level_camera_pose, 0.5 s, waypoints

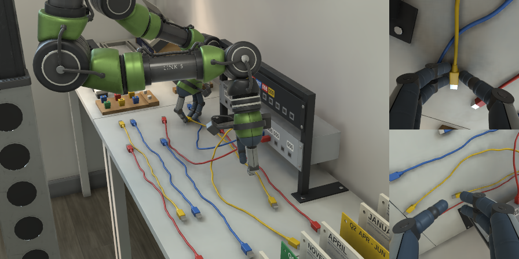R 103 576 1017, 7 95 30, -10 -29 95, 18, tips 0 -18 146, 12 17 147, -12 17 147. L -39 710 1566, -4 99 10, -74 3 -67, 12, tips 0 15 145, 12 -13 146, -12 -13 147. Base. Camera 1527, -1 43 90, 100 3 0
R526644504507595530490471595018t500500500i500500500m500500500 L490677641496599510426503433012t500500500i500500500m500500500 B500500500

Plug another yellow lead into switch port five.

R526644504507595529488472595019m500501500 L490678641496599510426504433005t500494498i500506498m500506497
